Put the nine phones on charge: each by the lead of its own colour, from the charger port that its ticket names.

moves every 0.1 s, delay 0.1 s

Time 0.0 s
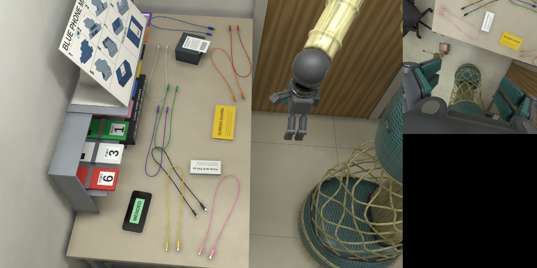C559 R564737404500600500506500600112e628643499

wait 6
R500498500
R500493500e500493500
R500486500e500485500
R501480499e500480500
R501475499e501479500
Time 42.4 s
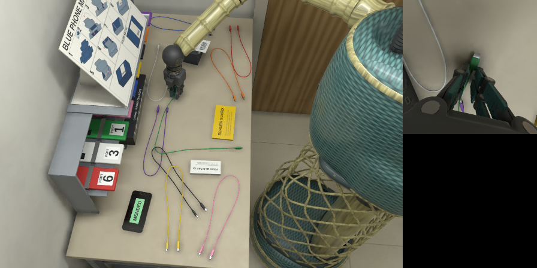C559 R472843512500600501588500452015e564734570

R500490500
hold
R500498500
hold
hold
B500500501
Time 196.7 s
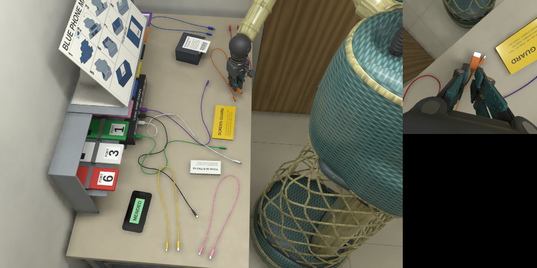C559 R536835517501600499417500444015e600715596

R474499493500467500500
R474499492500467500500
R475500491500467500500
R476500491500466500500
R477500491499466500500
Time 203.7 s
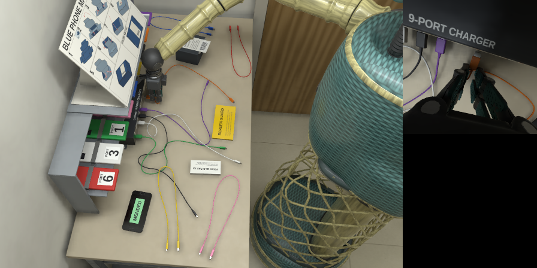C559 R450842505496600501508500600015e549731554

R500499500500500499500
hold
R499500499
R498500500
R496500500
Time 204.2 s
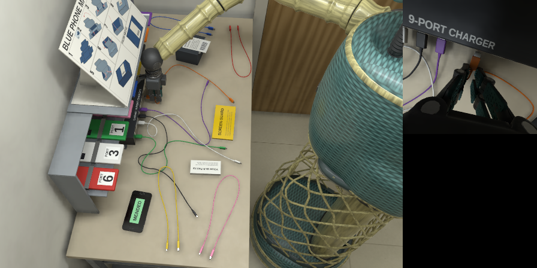C559 R450841505497600500508500600015e549731553

R495500500
R494500500500500501500
R494500501500500502500
R495500501500500503500
R495500501501500504500
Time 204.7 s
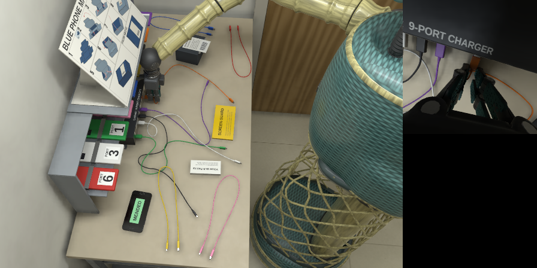C559 R448841506497600500508500600015e548732552

R495499501501500504500
R495498501500501504500
R495498501500500504500
hold
R494497500
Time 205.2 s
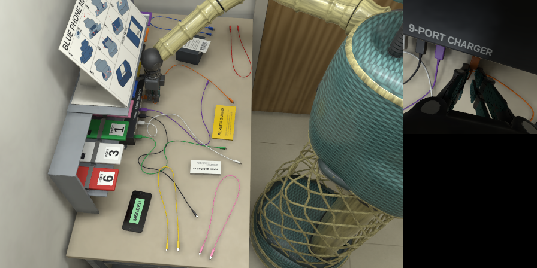C559 R447842506493600501508500600015e549732553

R494497500
hold
R493498501500500503500
hold
hold
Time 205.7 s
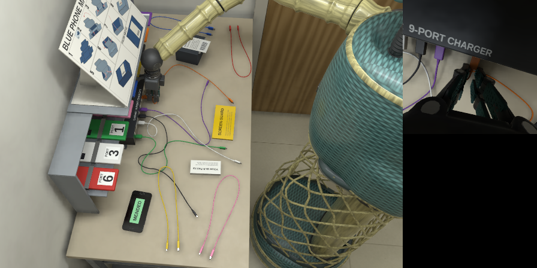C559 R447842506493600501508500600015e549732553

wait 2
R500500500500500501500
R501499499500500502500
hold
R501498499500500501500
hold
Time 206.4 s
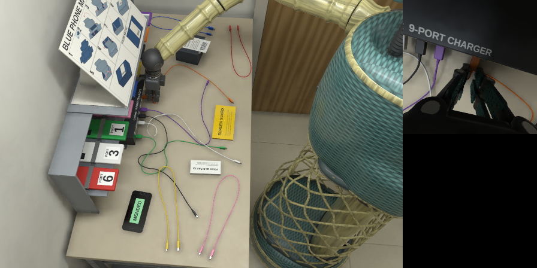C559 R447842506491600501508500600015e549731554

hold
R501498499500500501500
hold
hold
R500499500500500500500
hold
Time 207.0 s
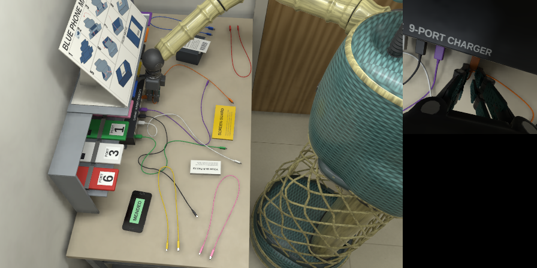C559 R447842506490600501508500600015e549731554

hold
hold
R501499500500500500510
R501499500500500500508
hold
R500500500
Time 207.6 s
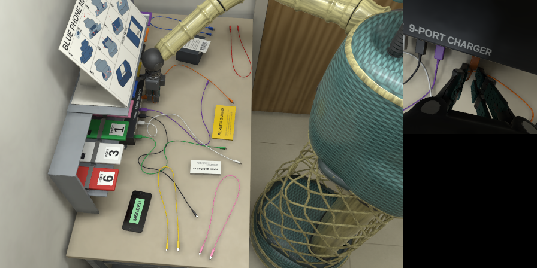C559 R447842506491600501508500600024e550731554

R500500499
R502499499
R504497500500500501500
R507495500
R512493499
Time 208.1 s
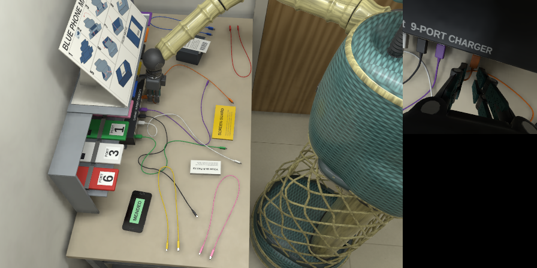C559 R448841506490600501508500600023e550730555

R519491498
R526487497
R530481498500502499500
R530476500500505499540
R526471504500509499540
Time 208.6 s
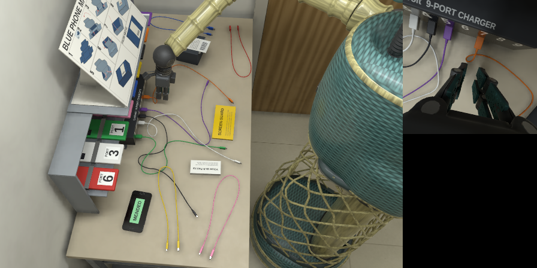C559 R460835505490599501509500600023e556722562

R521470508499514499540
R517473515499520499529
R514479523499526499500
R513489528499530499500
R513496531498532499500
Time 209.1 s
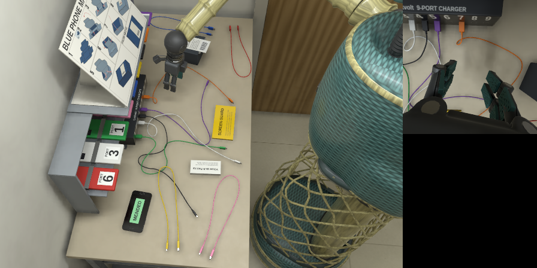C559 R471821511491600503540501592066e565709571

R512499533498532499500
R511499535499533499500
R511500535499533499500
R511500535498532499500
R511500536498532499500
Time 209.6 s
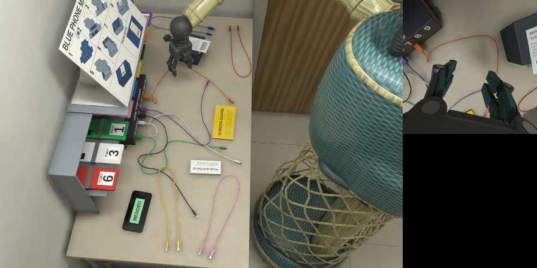C559 R477820530495600505586502552066e574706578

R511500537499533500500
R511500537499533500500
R510499538499532500500
R509499540499532500500
R510499541498533500500
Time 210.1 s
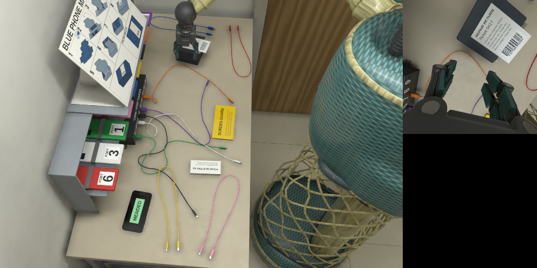C559 R483820550498600504600503492066e584706585

R511500541498533500500
R511500542499533500500
R512500542499532501500
R512499543499532501500
R513499544499532500500
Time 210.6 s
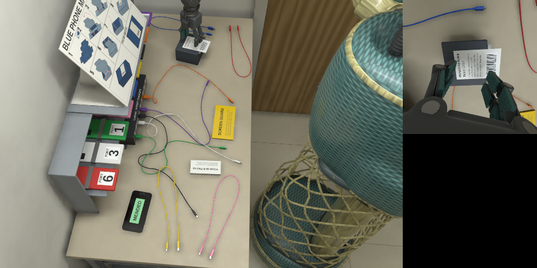C559 R489820573499600502576502434066e594706592

R514500545499533500500
R514500545499533501500
R515500545499532501500
R516501545499532501500
R516505543500531501500
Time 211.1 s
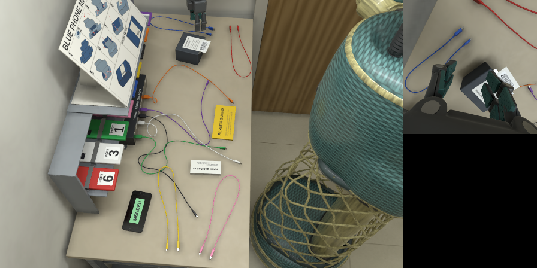C559 R497820598499600500523500403066e604706597

R514513538500529501500
R512521531500525500500
R508529523500519500500
R504530514500513501500
R502526506501507500500
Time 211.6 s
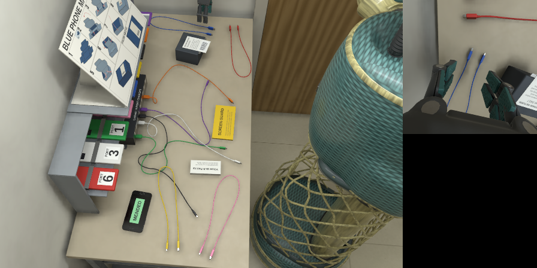C559 R504829617498600500473499404066e608712599

R501517502501503500500
R500509500
R500503499
hold
hold
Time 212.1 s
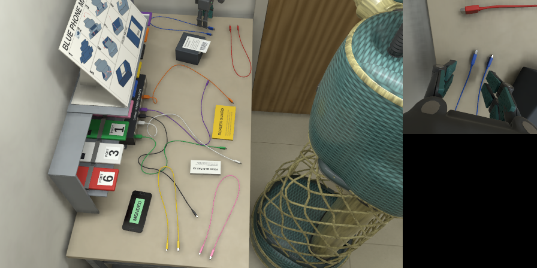C559 R504837620498600500466499406066e607717599

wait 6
R499499499
hold
hold
hold
R500501499502500499460
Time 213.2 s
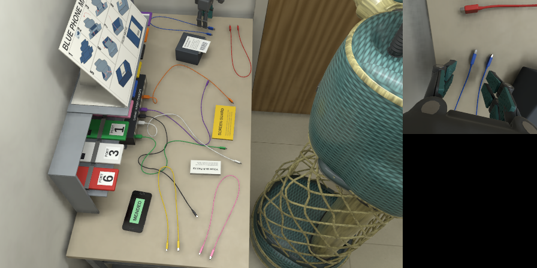C559 R504837619498600500466500406066e606717599

R500502498504500499460
R499503496506500497460
R499504496508499496473
R498505496511499495500
R498506495512500495500
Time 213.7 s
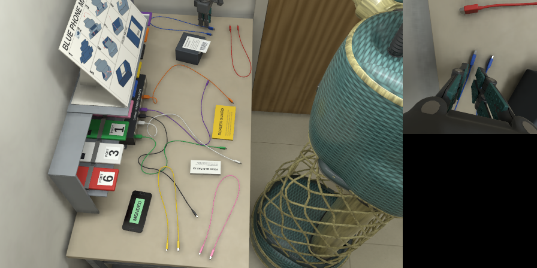C559 R504839618501600509467509406018e602715597

R499506495511500495500
R499505496510500496500
R499503497507500497500
R499502498505500498500
R500501499
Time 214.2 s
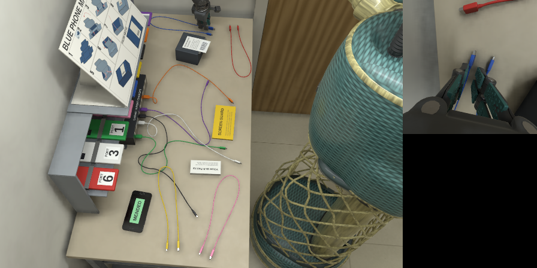C559 R503842616509596527468529409018e592711591

hold
hold
R500500499
R500501499
R500502499500500499500
hold
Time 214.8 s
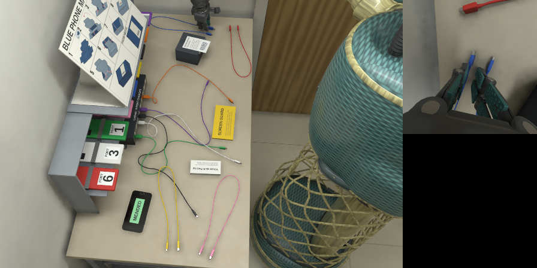C559 R503843616510595529469531410018e590711590

R500501499
R500502500
R500502500
R500502500
R500500500
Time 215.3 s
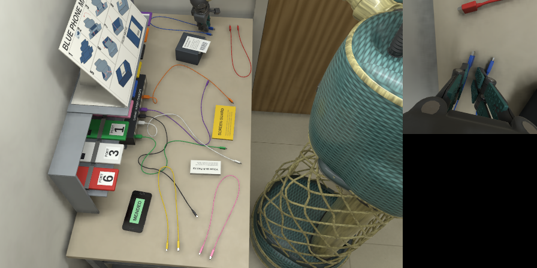C559 R503844616511595529469531410018e590712590

hold
hold
hold
hold
hold
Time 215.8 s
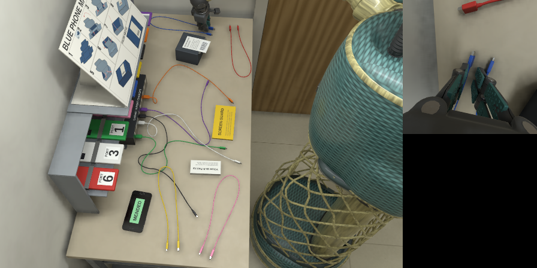C559 R503844616511595529469531410018e590712590

R499500499
R499501499500501501500
R500501501
R501501503
R501501505
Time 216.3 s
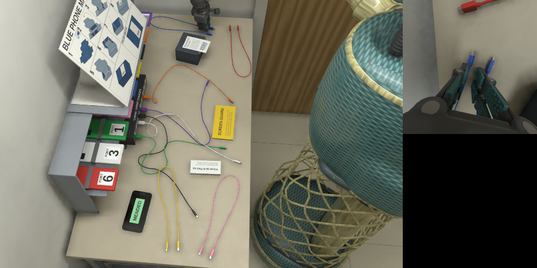C559 R503844616510595529468531410018e590712590

R502501505
R502502504
R501503503
R501504502497500501500
R500504502495500502496
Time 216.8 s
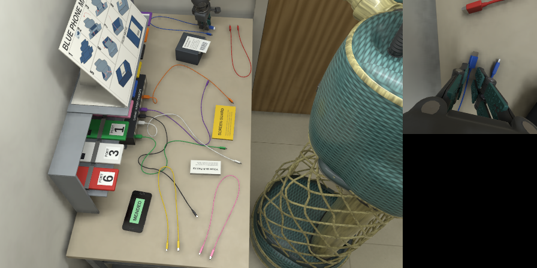C559 R504844619510595529468531410019e590713591

R501504502495500502500
R502502502496500502500
R501501501497500502500
R500500501496500502500
R501500501492500503500
